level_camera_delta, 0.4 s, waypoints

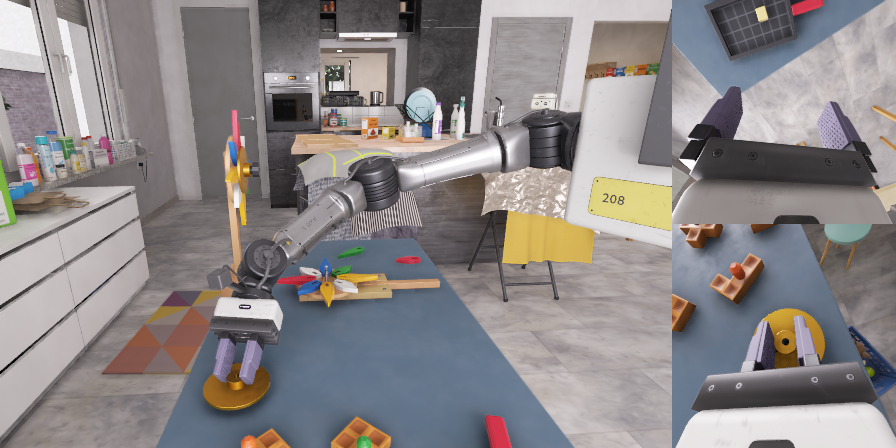R -148 362 461, -11 57 -81, -99 0 13, 26. L 309 110 202, -24 95 20, 60 -1 80, 94. Base. Camera 1159, 0 30 95, 100 1 0

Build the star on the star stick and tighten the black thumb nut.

R531444582500499500474 L500500501 B500500500
